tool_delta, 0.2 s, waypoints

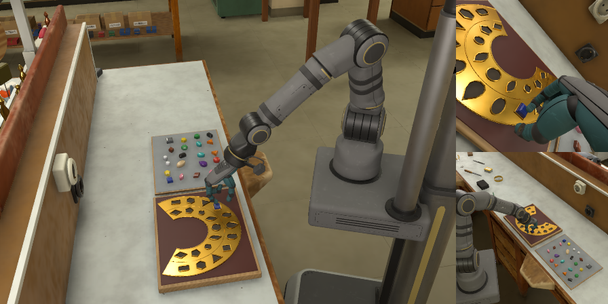R -37 770 891, 8 100 1, -98 8 -15, 12, tips 13 21 104, 13 54 104, 5 37 62. Base. Camera 808, -1 57 82, 100 3 0

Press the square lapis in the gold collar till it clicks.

R500496511502499500504t500500500i499509502m500499500 B500500500
